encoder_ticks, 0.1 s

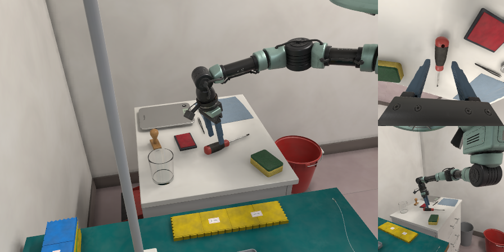R joints 2 86 -101 49 -90 91 -21, 565 170 57, -8 -19 -98, 93 -37 0, 49. Torso joints 511. Camera 40 1017 742, 51 -67 -54, -81 -58 -5
2067,3031,904,2603,1023,3082,1809,49,511

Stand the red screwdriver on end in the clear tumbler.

2065,3017,898,2597,1018,3068,1808,49,511
